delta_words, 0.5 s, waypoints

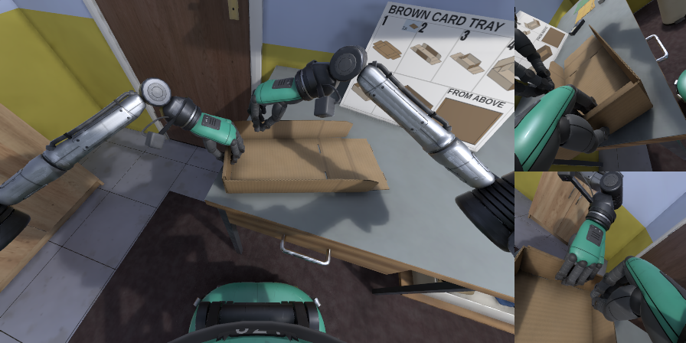R 8 322 356, -22 97 7, -93 -24 28, 0, tips 14 42 124, 22 52 126, 4 51 125, -13 50 122, -27 53 109. L -80 401 313, 7 100 1, -100 7 1, 4, tips 16 -40 123, 21 -59 125, 5 -59 124, -12 -59 121, -28 -59 109. Base. Head 0 44. Camera 1217, 0 83 56, 100 0 0

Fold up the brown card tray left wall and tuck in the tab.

R right 2 down 4 near 66 cw 20 tipleft 1t501502499i499498499m500499499r500500500l500500500 L left 1 down 2 away 1 tipaway 0 close 4t501481492i500510497m500507497r500501499l501501500 B500500500
